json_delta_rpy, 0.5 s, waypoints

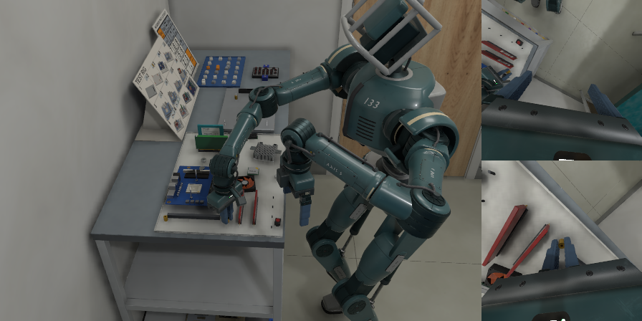R 545 23 876, 0 0 -100, 82 57 0, 12. L 413 262 1115, 0 0 -100, 0 100 0, 110. Base. Camera 724 1053 1916, -17 -77 -62, -97 25 -4

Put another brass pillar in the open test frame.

{"right": {"position": {"x": -20.9, "y": -37.7, "z": 55.5}, "grip": 0.00}, "left": {"position": {"x": -0.1, "y": 0.0, "z": 0.1}}, "base": {"forward": -0.2, "left": 0.1, "turn_left": 0.0}}
